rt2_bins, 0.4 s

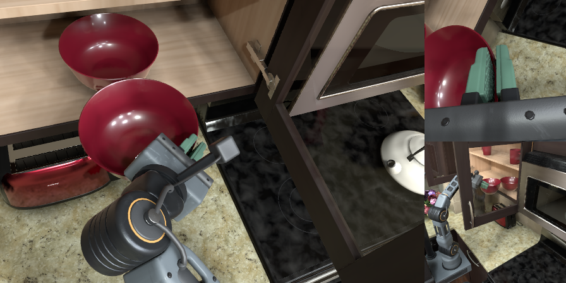R 416 6 574, 63 -66 -41, -77 -54 -34, 7. Camera 167 153 1023, 46 -34 -82, -37 -91 16

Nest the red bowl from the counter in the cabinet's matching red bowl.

0 128 128 154 128 128 128 255
